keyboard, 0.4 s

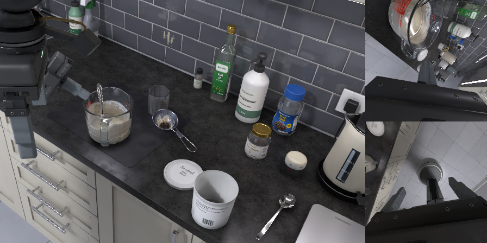R -179 339 417, 0 100 0, 18 0 -98, 110. L -211 576 841, 81 59 4, 57 -79 24, 0. Camera 1679, 6 61 79, 100 -10 0

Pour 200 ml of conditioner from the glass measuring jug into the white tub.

L> d2 f24 s14 i12 e7 l8
